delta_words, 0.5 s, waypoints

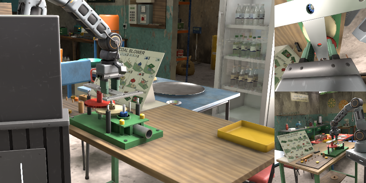R -103 313 1294, -1 100 1, -74 0 -67, 40. Base. Camera 474, 0 24 97, 100 -1 0

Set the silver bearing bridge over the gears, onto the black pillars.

R down 18 tipaway 0 close 40 B500500500
